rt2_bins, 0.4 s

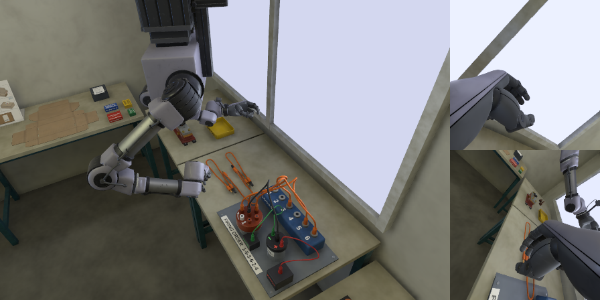R 48 -129 1015, 22 5 -97, -25 97 -1, 23, tips 15 28 125, 22 66 125, 5 66 126, -11 40 66, -27 38 60. L 286 226 1153, 70 -71 -7, -71 -69 -11, 29, tips 14 -25 124, 22 -69 125, 5 -69 125, -11 -40 66, -27 -38 59. Base. Camera 227 -1049 1983, -6 77 -64, 100 3 -6

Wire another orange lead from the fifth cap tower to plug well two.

0 128 128 128 129 129 128 193 128 128 128 128 128 128 128 128 128 128 128 128 128 128 128 128 128 128 128 128 128 178 128 128 128 128 128 128 128 128 128 128 128 128 128 128 128 135 128 176
